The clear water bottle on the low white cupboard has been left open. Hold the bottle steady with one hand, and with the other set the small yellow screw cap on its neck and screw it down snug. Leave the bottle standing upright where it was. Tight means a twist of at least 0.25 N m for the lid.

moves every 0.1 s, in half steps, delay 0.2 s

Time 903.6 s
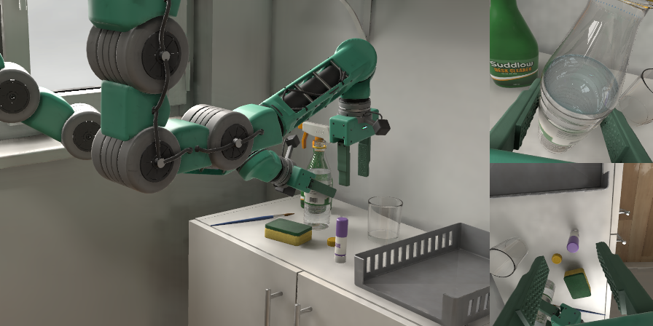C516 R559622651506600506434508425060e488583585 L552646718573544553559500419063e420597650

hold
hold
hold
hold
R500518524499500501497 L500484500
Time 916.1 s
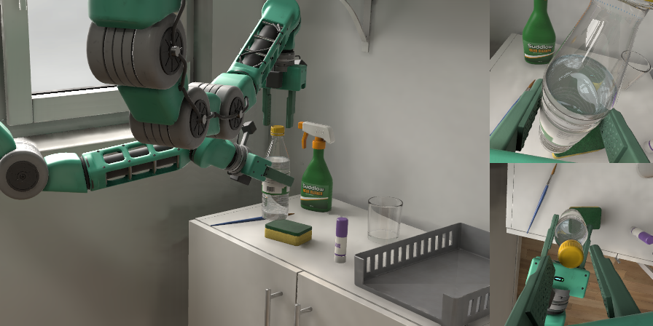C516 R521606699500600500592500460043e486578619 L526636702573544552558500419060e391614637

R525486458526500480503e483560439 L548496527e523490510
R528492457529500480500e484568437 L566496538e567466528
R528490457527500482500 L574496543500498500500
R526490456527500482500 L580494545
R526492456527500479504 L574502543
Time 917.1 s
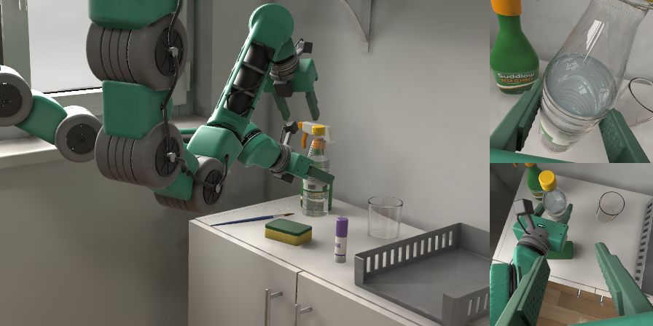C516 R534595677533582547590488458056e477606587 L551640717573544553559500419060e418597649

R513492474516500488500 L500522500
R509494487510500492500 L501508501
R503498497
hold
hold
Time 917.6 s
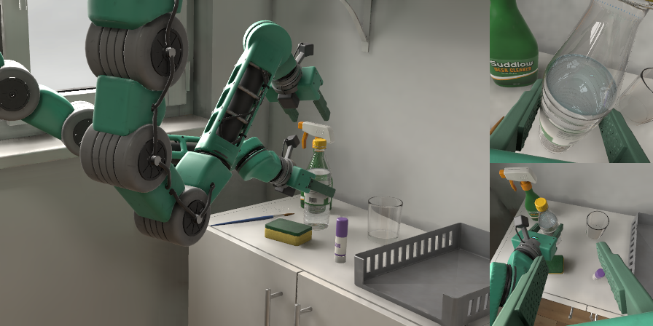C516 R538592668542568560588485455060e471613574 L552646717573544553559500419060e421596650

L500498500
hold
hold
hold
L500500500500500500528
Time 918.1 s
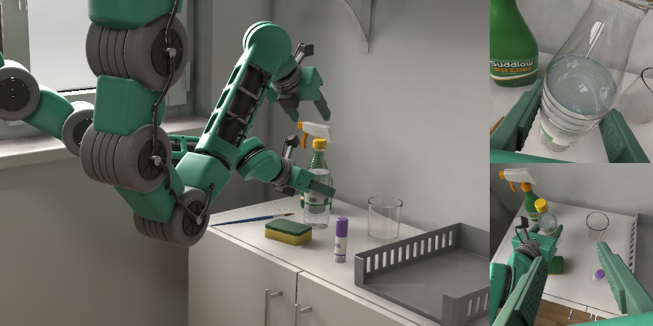C516 R538592668543568560588485455060e471613574 L552646717573544553559500419060e421596650

hold
hold
hold
hold
hold
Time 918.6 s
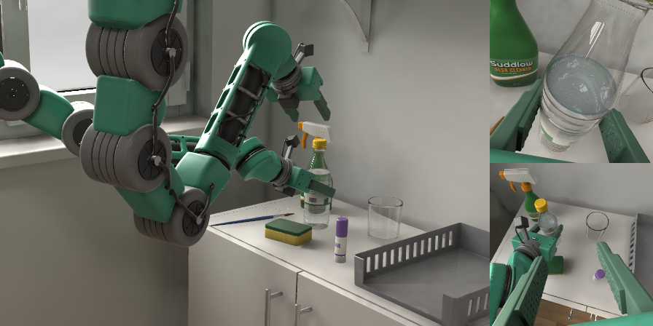C516 R538592668543568560588485455060e471613574 L552646717573544553559500419060e421596650

hold
hold
L499500499
L485494489
L468484476
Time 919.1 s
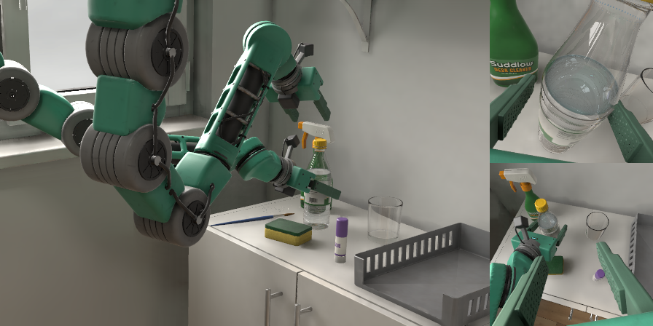C516 R538592668543568560588485455060e471613574 L552646717573544553559500419089e421596650

L447474463496500504500
L437464454495500509500
L432456450492500512500
L429456450489500515500
L438460455489500515500
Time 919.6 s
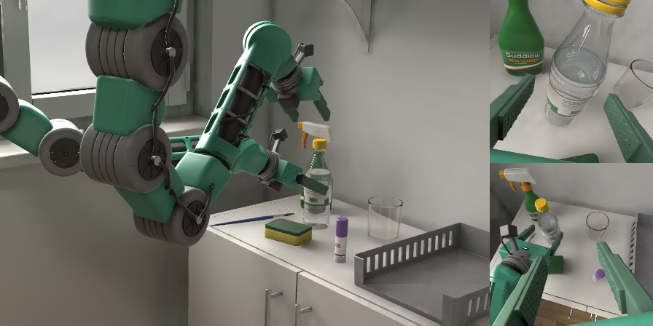C516 R538592668542568560588485455060e471613574 L542641710572547552559500419089e408605644

L451470464491500513500
L472482480
L490492493497498503500
hold
hold
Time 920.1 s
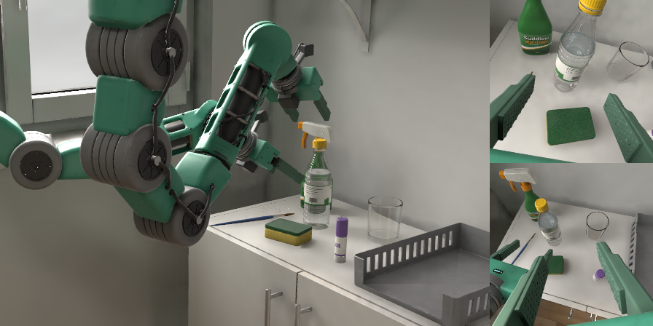C516 R538592668542568560588485455060e471613574 L528632700566558548558500419089e397609639

hold
hold
hold
hold
hold
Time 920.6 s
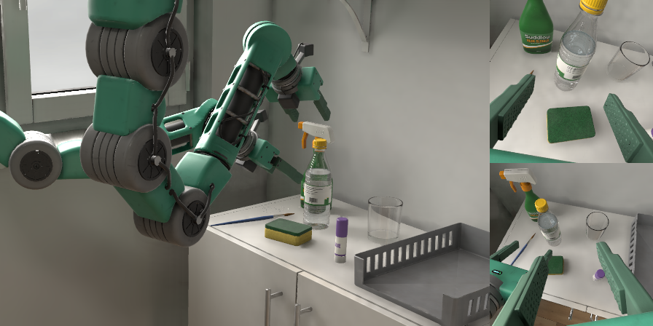C516 R538592668543568560588485455060e471613574 L528632700565559548559500419089e398609639

hold
hold
hold
hold
hold
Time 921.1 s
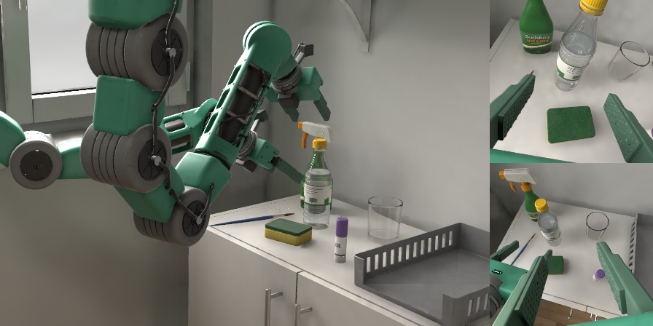C516 R538592668543568560588485455060e471613574 L528632700565559548559500419089e398609639

done
